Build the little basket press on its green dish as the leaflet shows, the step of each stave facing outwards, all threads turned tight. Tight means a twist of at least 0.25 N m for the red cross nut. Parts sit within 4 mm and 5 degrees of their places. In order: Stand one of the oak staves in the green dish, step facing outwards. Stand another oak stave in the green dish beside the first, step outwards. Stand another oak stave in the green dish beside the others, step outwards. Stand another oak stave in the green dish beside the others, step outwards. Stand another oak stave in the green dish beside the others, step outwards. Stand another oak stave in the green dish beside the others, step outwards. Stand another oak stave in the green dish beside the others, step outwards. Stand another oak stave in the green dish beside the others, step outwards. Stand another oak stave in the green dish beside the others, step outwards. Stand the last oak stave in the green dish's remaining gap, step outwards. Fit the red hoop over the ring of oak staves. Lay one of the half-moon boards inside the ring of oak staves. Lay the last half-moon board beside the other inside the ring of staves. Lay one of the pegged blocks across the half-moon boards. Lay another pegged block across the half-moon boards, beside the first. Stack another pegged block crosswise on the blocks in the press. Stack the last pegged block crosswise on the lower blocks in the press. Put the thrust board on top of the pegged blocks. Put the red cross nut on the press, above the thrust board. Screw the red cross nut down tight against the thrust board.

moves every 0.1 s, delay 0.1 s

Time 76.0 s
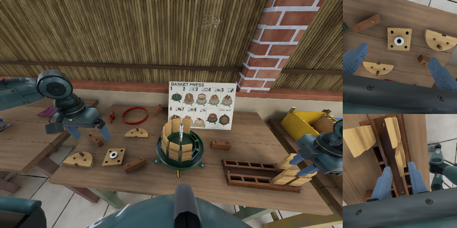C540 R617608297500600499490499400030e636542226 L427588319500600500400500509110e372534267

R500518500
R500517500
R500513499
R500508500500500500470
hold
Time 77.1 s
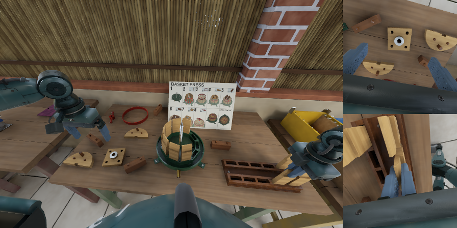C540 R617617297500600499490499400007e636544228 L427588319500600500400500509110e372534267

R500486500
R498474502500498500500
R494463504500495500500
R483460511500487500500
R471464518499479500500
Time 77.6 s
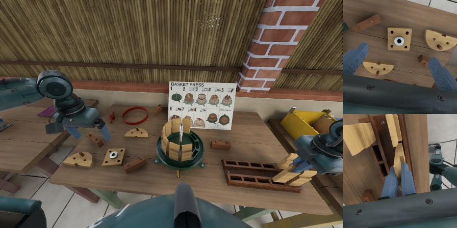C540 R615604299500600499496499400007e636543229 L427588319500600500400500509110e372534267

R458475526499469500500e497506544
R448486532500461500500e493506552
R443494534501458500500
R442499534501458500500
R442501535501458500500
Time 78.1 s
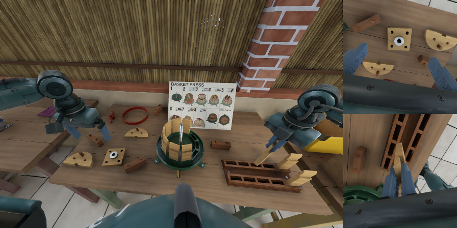C540 R589594314501600499559498419007e630547258 L427589319500600500400500509110e372534267

R442501535500457501500
R442501535500457501500
R442500535501458500500
R442500535502458500500e456497545
R443501535501458501500
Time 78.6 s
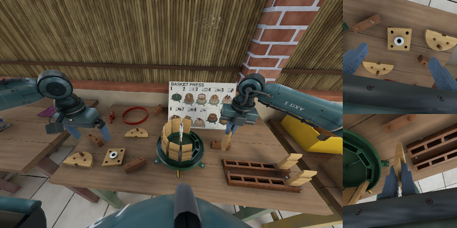C540 R557594334502600499599498488007e608549287 L427588319500600500400500509110e372534267

R448504532501461501500
R454507527501466501500
R468508519501476500500
R481507512501485500500
R492504506
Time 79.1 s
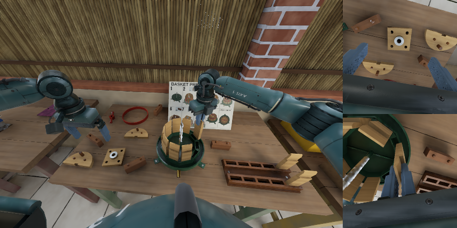C540 R534597348502600500588498547007e588549300 L427589319500600500400500509110e372534267

R498502502
hold
hold
hold
hold
R499500499499500500500
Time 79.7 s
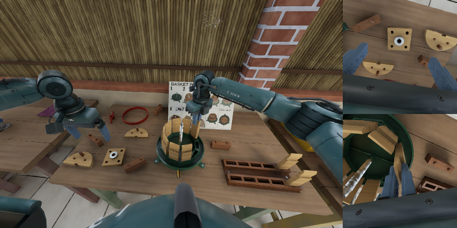C540 R532598349501600501587499550007e588549300 L427589319500600500400500509110e372534267

R499502499
R500504499
R500506499
R500506500
R500505500
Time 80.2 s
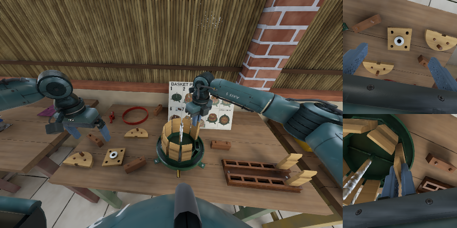C540 R532600349501600500587499550007e587550300 L427588319500600500400500509110e372534267

R500505500
R500505500
R500505500
R500506500
R500506500
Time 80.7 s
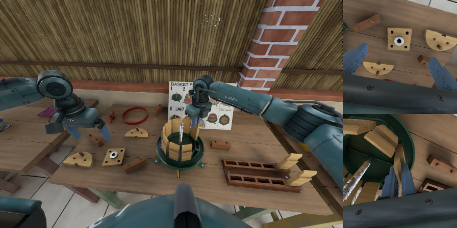C540 R532603349501600500587499550007e587552300 L427589319500600500400500509110e372534267

R500505500
R500505500
R500506500
R500505500
hold
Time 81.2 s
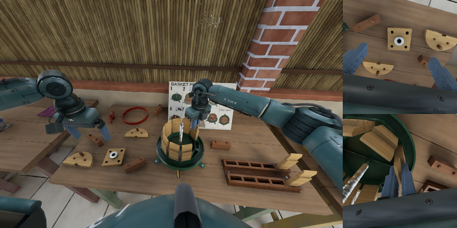C540 R532606349501600500587499550007e587553300 L427589319500600500400500509110e372534267

R500501500
hold
hold
R500501500500500500515
hold
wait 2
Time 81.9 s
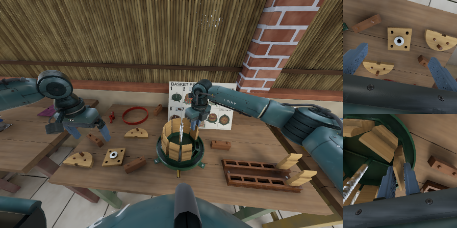C540 R532607349502600500587499550022e587553300 L427589319500600500400500509110e372534267

R500496500
R500491500
R500483500
R501474499
R508473497500505500500
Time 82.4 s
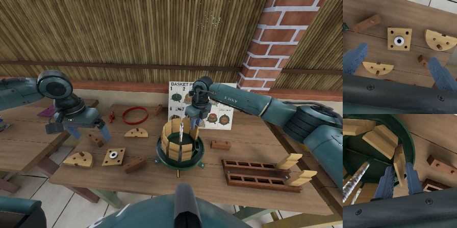C540 R532601349501600500587499550022e588550300 L427589319500600500400500509110e372534267

R518479494500512500500
R532489490500520500508
R546496485500528500500
R556499481499534500500
R560500479499537501500
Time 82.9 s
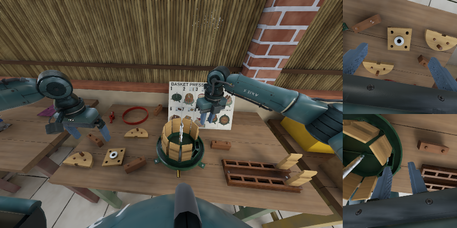C540 R549593343501600500599499516030e605548290 L427589319500600500400500509110e372534267

R562500478500539500500
R563500479500539500500
R562500479499538500500
R562500479499538500500
R562503479499538499500
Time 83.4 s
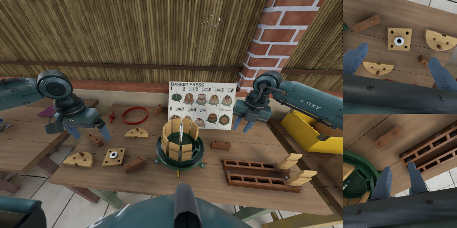C540 R583593331500600500584500446030e625548267 L426589319500600500400500509110e372534267

R562507479500539499500
R562512479500539500500
R562517478500539500500
R559521479500536500500
R553521482500532499500
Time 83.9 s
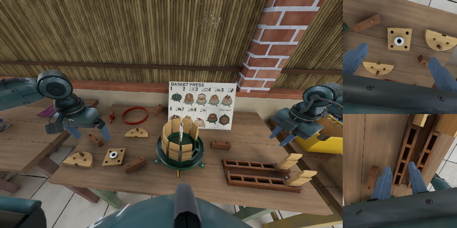C540 R617600319500600500525500403030e634547244 L426588319500600500400500509110e372534267

R541517486500526499500
R527512491500517500500
R515506495500509500500
hold
hold
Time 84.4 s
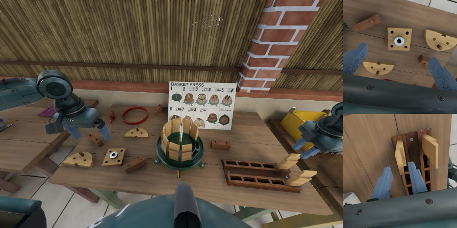C540 R633606313500600500489500401030e635546239 L426588319500600500400500509110e372534267

hold
hold
R499503500499499500500
R499507500
R499512500
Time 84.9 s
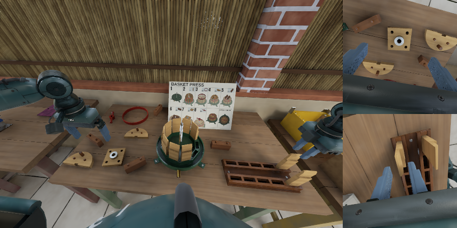C540 R633608313500600499490499400030e635547239 L427589319500600500400500509110e372534267

R500516500
R500518500
R500517500
R500513500
R500507500500500500470
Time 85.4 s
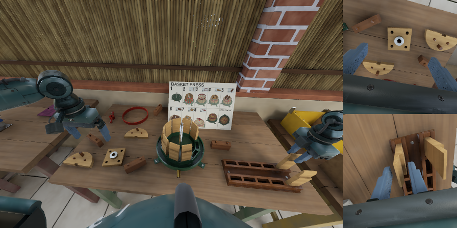C540 R633616313500600499490499400030e635549240 L427589319500600500400500509110e372534267

R500503500
hold
hold
hold
hold
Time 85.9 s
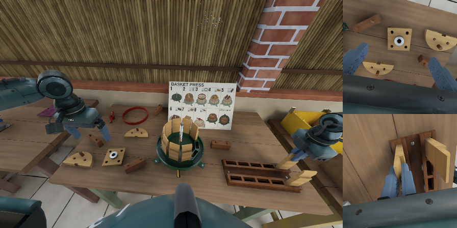C540 R633617313500600499490499400007e635549240 L427589319500600500400500509110e372534267

R500499500
R500494500
R500488500
R498477500
R495467501500499500500e502489499
R485462502500496500500e500491501
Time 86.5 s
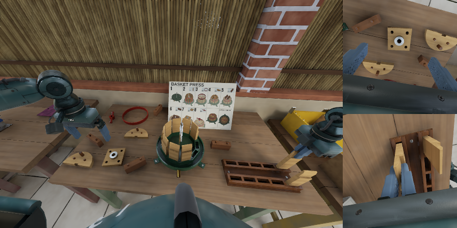C540 R632608313500600499491499400007e635546239 L426588319500600500400500509110e372534267

R472462503500493500500e499496506
R458472504499489500500e498499513
R447482506500486500500e497500517
R440492507500484500500e495501524
R437497507500484500500e492504530
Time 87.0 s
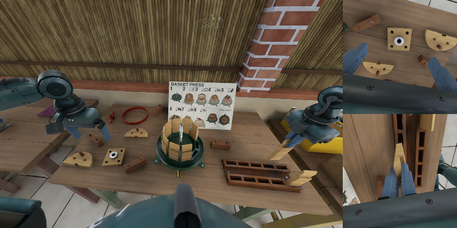C540 R608594316501600499513499401007e634545247 L427588319500600500400500509110e372534267

R437500507500484501500
R436501506500483501500
R436500506500483501500
R437499507500484500500
R437500507500484500500
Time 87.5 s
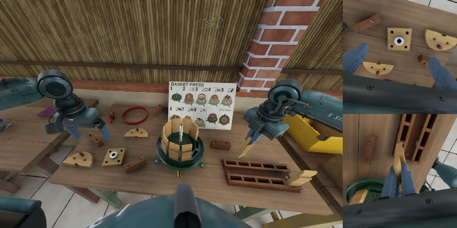C540 R573594320502600500543499410007e625549268 L427588319500600500400500509110e372534267

R436500506500484501500e469502543
R437500506500484501500
R439501506501484501500
R445505506501486501500
R453508505500488501500
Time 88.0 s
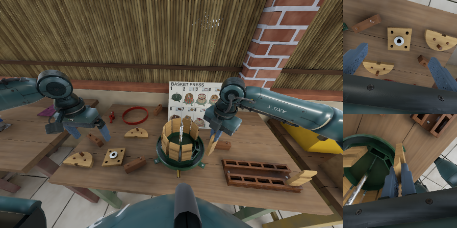C540 R540595324501600501568499427007e605551290 L427588319500600500400500509110e372534267

R467508503500491500500
R480507502501495500500
R491504501
hold
hold
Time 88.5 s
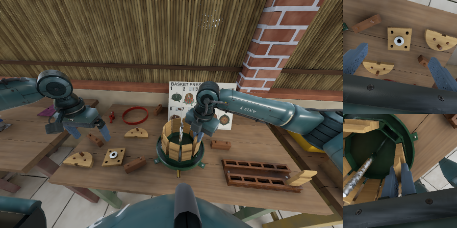C540 R529598325501600501574500433007e597552295 L427588319500600500400500509110e372534267

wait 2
R500500500499499500500
R500502500
R500504500
R500505500500501500500
R500505500
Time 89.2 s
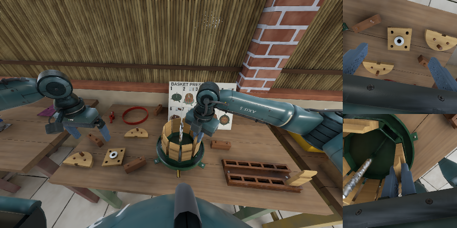C540 R529599325501600500575499433007e597553295 L427588319500600500400500509110e372534267

R500505500
R500505500
R500505500
R500505500
R500505500
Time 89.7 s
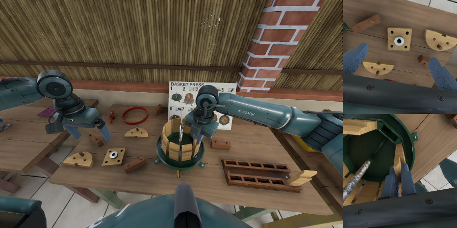C540 R529602325501600500574499433007e597554295 L427588319500600500400500509110e372534267

R500505500
R500505500
R500505500
R500504500
R500504500
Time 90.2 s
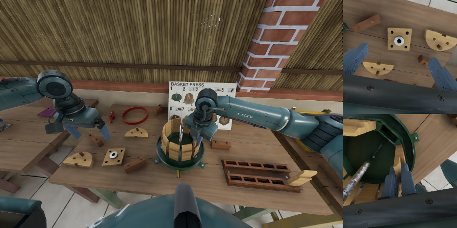C540 R530605325501600500574499433007e597556294 L427588319500600500400500509110e372534267

R500505500
R500504500
R500502500
hold
hold
R500501500500500500515
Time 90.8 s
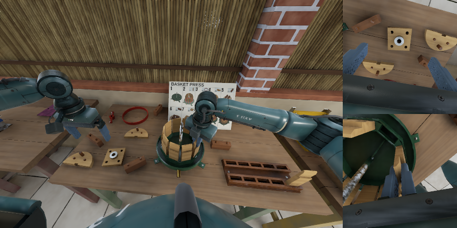C540 R530607325501600500574499433007e597556294 L427588319500600500400500509110e372534267

hold
hold
hold
R500496500
R500491500
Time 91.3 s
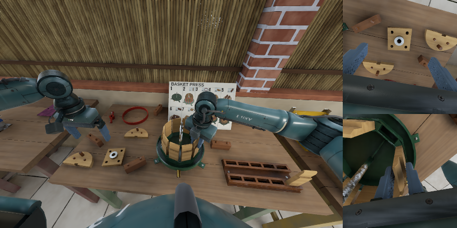C540 R530606325501600500574499433022e597556294 L427588319500600500400500509110e372534267

R500483500
R501474500
R508473498500502500500
R518480495500505500500
R531488492500508500508
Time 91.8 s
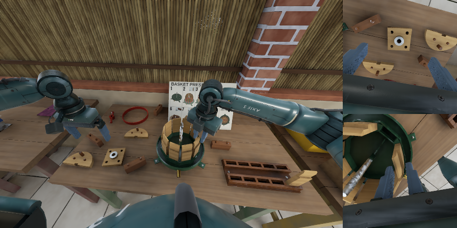C540 R533595324501600500572499430022e600551293 L427588319500600500400500509110e372534267

R546495488500512500500
R556499485499515500500
R560501483499516500500
R562500482500516500500e542492449
R562500482500516500500
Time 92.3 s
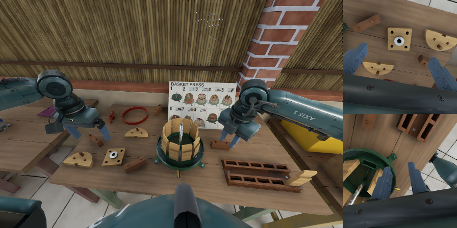C540 R563594315500600500550500414030e623549271 L426588319500600500400500509110e372534267

R564500483500517499500
R563501483499517499500
R563502483499517500500
R563505483500516500500
R563511483500516499500
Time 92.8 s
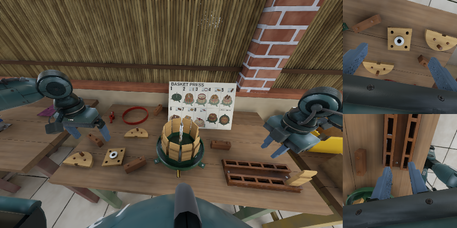C540 R598595305500600500520500402030e635545241 L427588319500600500400500509110e372534267

R562517483500516499500
R559520484500516499500
R553520485500514499500
R541517489500511500500
R527511493500507500500
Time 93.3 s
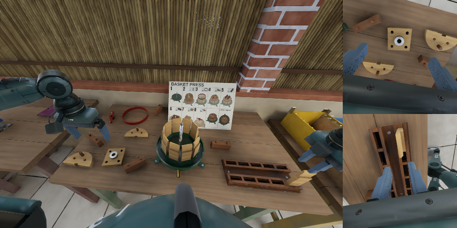C540 R627605297500600500493500400030e636541223 L426588319500600500400500509110e372534267

R514506496500504499500
R506502498
hold
hold
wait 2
R499500501
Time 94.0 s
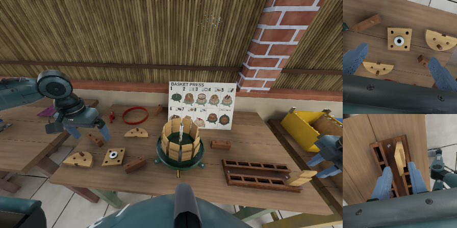C540 R631606296501600500489500401030e636540222 L427588319500600500400500509110e372534267

hold
hold
hold
R500503500499499500500
R500506500
R500512500
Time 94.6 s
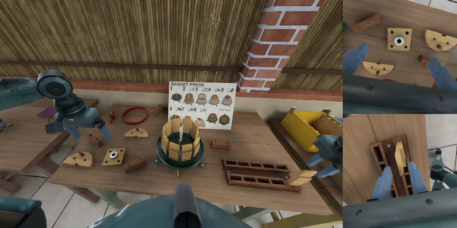C540 R631607296501600499490499400030e636541223 L427588319500600500400500509110e372534267

R500516500
R500518499
R500517500
R500513500500500501500
R500508500500500501470
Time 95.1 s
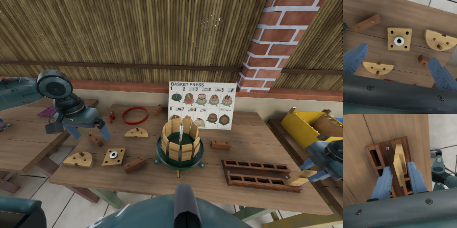C540 R631616296500600499490499400030e636542224 L427588319500600500400500509110e372534267

hold
R500501500
hold
hold
hold
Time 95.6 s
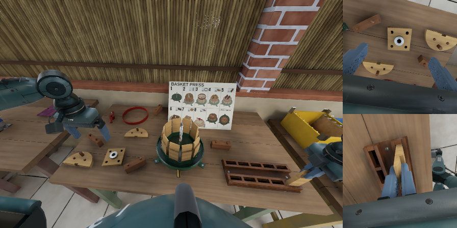C540 R631617296500600499490499400007e636542225 L427588319500600500400500509110e372534267

R500499500 L501500501500501500460
R500495500 L505500505500504500460
R500488500 L511501511500508500460
R499477501500498500500 L521505522500517500460
R496466502500496500500 L531510532500525500460
R487458505500489500500 L539516540500531500460
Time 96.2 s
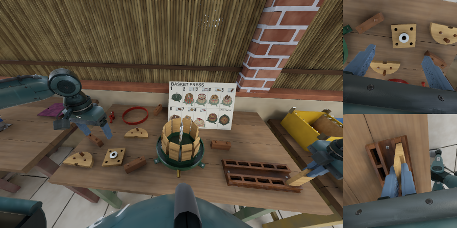C540 R630609296500600499492499400007e636541223 L434590326500600500404500528076e379531279

R476453508500480500500 L543520545500534500463e541494552
R463450513499470500500 L546524548500536499500
R453450517499461500500 L546526548501537499500
R448452518500457500500 L546527547501536499500
R446455518500455500500 L545525546501536499500
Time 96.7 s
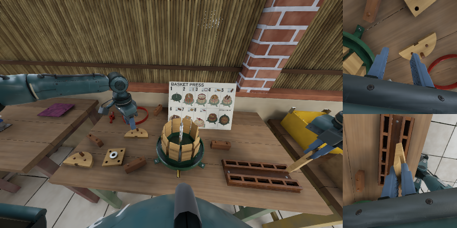C540 R612583302501600499544498410007e636543236 L457602351500600499442501581035e405534305

R445464519500454500500e491494551 L541523542501533500500e556516527
R446475519500455501500e487490549 L535520537501528500500e552515520
R451486516500460501500e486492541 L525514526501520500500
R459495513500466501500e486492533 L515509516501512499500
R470498509501475500500e490490521 L507504508501506499500
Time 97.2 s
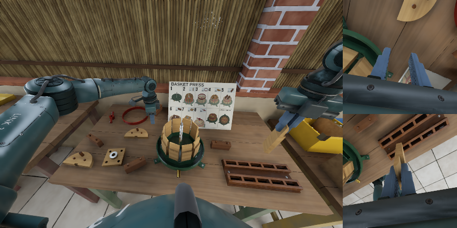C540 R584568312502600499596498471007e629539261 L476613369500600499489501599035e428541315

R482500506501486500500e494491511
R492500503500494501500e498496504
Re500497500
R501500500500500500500
hold
